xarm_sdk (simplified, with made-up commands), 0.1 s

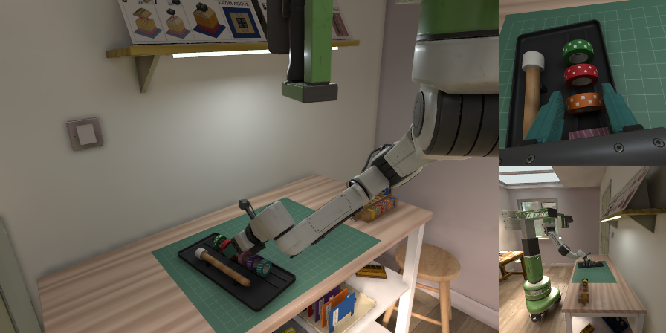R 769 282 38, 59 40 -70, 56 -83 0, 51. Base. Camera -29 368 582, 93 -17 -33, -20 -98 -5
arm.set_servo_cartesian([769.3, 282.0, 38.5, -180.0, -45.4, 34.2])
arm.set_gripper_position(459)
base.move(0.0, 0.0, 0.0)

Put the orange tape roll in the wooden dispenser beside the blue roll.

arm.set_servo_cartesian([769.8, 281.6, 38.3, -180.0, -45.5, 34.2])
arm.set_gripper_position(371)
base.move(0.1, -0.1, 0.0)
